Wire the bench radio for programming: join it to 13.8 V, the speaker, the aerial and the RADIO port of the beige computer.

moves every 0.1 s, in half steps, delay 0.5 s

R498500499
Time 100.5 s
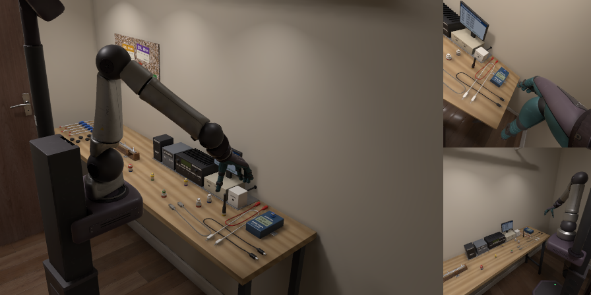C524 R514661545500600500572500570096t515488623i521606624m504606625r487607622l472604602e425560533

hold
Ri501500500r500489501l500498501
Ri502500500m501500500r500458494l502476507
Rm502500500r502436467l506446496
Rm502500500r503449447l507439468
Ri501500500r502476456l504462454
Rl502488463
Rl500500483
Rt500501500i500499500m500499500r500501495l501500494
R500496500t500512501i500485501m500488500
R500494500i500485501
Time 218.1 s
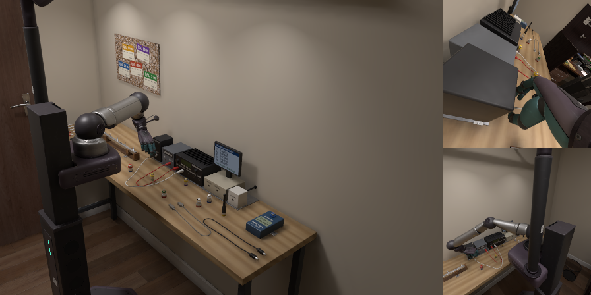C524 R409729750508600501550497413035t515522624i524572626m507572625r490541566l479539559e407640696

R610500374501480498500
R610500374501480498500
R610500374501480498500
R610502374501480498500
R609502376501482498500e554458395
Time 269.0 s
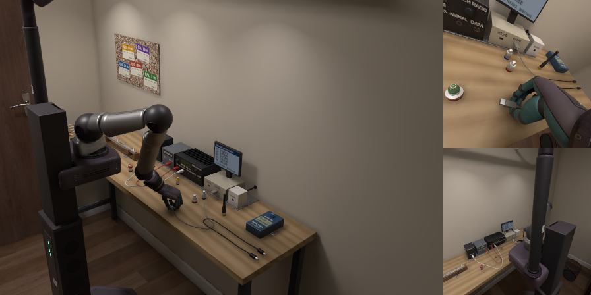C524 R454741631501599510599498514009t515533624i524556626m506557625r490540564l479539558e449617577

hold
R498500499t503525490i498486494m499490495r500501497l500500498
R498496499
R497484501
R499466502i496486495r499501499l500501499
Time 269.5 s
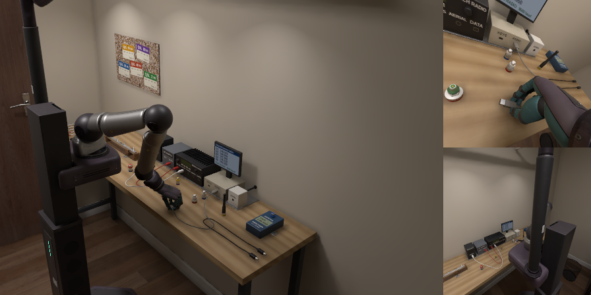C524 R454741631501599510599498513008t515533625i523556626m507556625r490540560l479540555e449617577

R497444510500508500500
R495422520502522501500
R490420538503538499500r500502499l500501499e495438550
R487436552504554500500e516474566
R486458566507564499500
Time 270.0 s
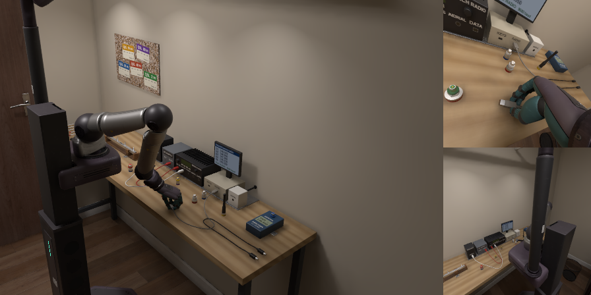C524 R454740631501599510599498513008t514533625i525555626m507556625r490541557l479540552e449616577

R488474574509570500500
R492480580513572498500
R494482584515572497500e542558584
R498486586517572494500e539564582
R499492584518570492500e534572581
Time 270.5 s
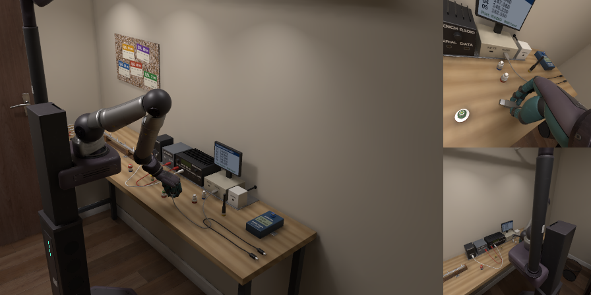C524 R453726637503599512600498491008t515533624i524556626m507556625r490543556l478542551e447605585

R497502579519566490500
R495510566518558489500
R494516552514548487500
R496518536510536490500
R496516523508524491500
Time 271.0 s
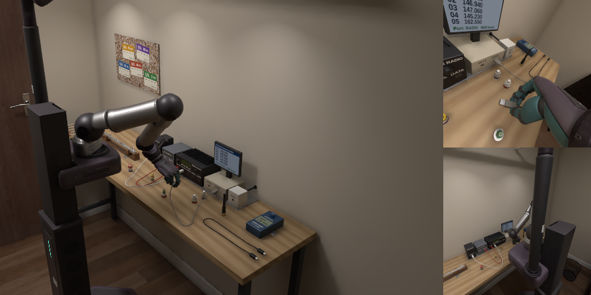C524 R453722654513597518583499444008t515533624i524556626m507556625r490543556l478542551e456613601

R498510512506514494500
R499506506
hold
hold
hold
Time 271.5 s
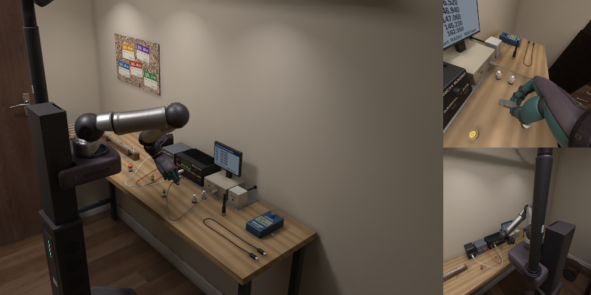C524 R453725666528594521558501418008t515533624i524556626m507556625r490543556l478542551e460627616

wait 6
R497498496
hold
hold
hold
hold
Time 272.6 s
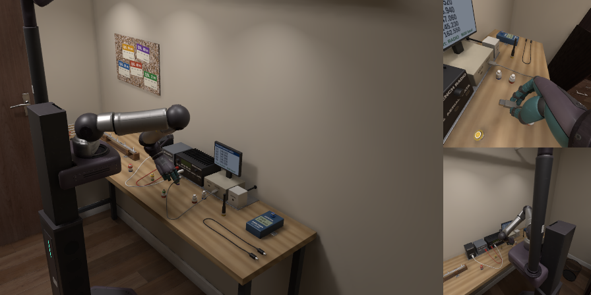C524 R453726668530593521554502416008t515533624i524556626m507556625r490543556l478542551e461630619

R507502504498502503500
R517506510493504508500
R533510519487506511500e501508510
R544514525482506515500e502510513
R556518531479508520500e500516525
R563522535478508522500e499520534
R562524537480508519500e499524538
